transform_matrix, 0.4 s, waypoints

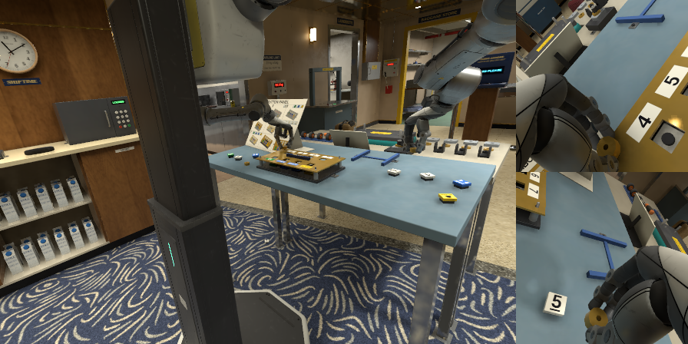R 563 -358 953, 1 -1 -100, 54 84 0, 15, tips 16 35 134, 26 67 136, 7 65 135, -11 46 60. L 499 176 915, 0 1 -100, -92 39 1, 15, tips 16 -33 134, 26 -66 135, 6 -64 134, -11 -46 60. Base. Camera -352 -622 1196, 61 72 -33, 74 -66 -9
right matrix: -0.841 0.541 0.007 0.563 0.541 0.841 -0.009 -0.358 -0.011 -0.004 -1.000 0.953; gripper: 0.015; thumb: 0.016 0.035 0.134; index: 0.026 0.067 0.136; middle: 0.007 0.065 0.135; ring: -0.011 0.046 0.060
left matrix: -0.393 -0.920 -0.003 0.499 -0.920 0.393 0.014 0.176 -0.012 0.008 -1.000 0.915; gripper: 0.015; thumb: 0.016 -0.033 0.134; index: 0.026 -0.066 0.135; middle: 0.006 -0.064 0.134; ring: -0.011 -0.046 0.060
base: 0.000 0.000 0.000

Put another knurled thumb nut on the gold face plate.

right matrix: -0.990 -0.139 -0.007 0.494 -0.139 0.990 -0.003 -0.281 0.007 -0.002 -1.000 0.954; gripper: 0.000; thumb: 0.018 0.065 0.122; index: 0.023 0.049 0.129; middle: 0.006 0.051 0.129
left matrix: -0.975 -0.222 -0.009 0.499 -0.222 0.975 0.001 0.177 0.009 0.003 -1.000 0.914; gripper: 0.001; thumb: 0.011 -0.063 0.122; index: 0.023 -0.049 0.128; middle: 0.006 -0.054 0.129
